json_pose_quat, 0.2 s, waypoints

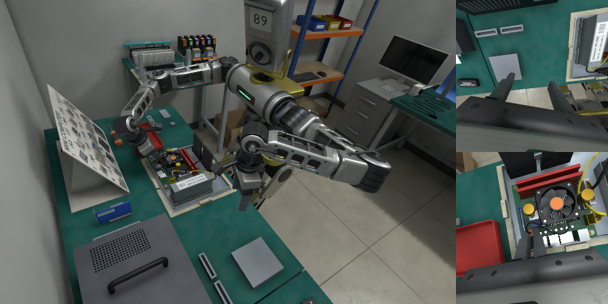R 434 -83 64, -50 -1 -86, 0 100 -1, 8. L 339 331 219, 0 0 -100, -34 -94 0, 69. Base. Camera 677 675 777, -47 -60 -64, -84 52 13
{"right": {"position": [0.434, -0.083, 0.064], "rotation": [0.262, 0.001, -0.965, 0.005], "gripper": 0.008}, "left": {"position": [0.339, 0.331, 0.219], "rotation": [0.002, 0.985, -0.173, 0.002], "gripper": 0.069}, "base": [0.000, 0.000, 0.000]}

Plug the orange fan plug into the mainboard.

{"right": {"position": [0.434, -0.082, 0.057], "gripper": 0.000}}
